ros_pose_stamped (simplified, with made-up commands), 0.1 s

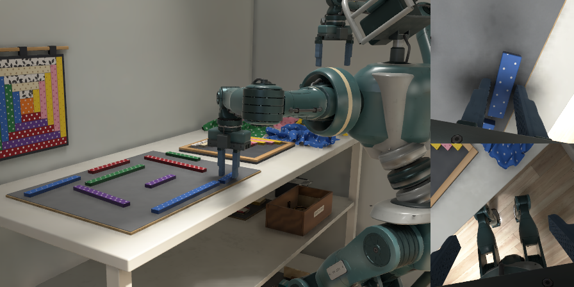R 349 -47 312, 0 0 -100, 0 -100 0, 110. L 195 427 29, 0 1 -100, -81 -59 0, 30. Base. Camera -986 1066 419, 87 -44 -22, -45 -89 1
right_pose: {position: {x: 0.3494, y: -0.0470, z: 0.3119}, orientation: {x: -1.000, y: 0.000, z: 0.000, w: 0.000}}
right_gripper: {position: 0.1100}
left_pose: {position: {x: 0.1947, y: 0.4268, z: 0.0286}, orientation: {x: -0.892, y: 0.452, z: 0.004, w: 0.003}}
left_gripper: {position: 0.0298}
base: {forward: 0.0000, left: 0.0000, turn_left: 0.000}

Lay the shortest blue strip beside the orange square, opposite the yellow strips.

left_pose: {position: {x: 0.1952, y: 0.4264, z: 0.0261}, orientation: {x: -0.892, y: 0.452, z: 0.003, w: 0.003}}
base: {forward: 0.0000, left: 0.0001, turn_left: 0.000}
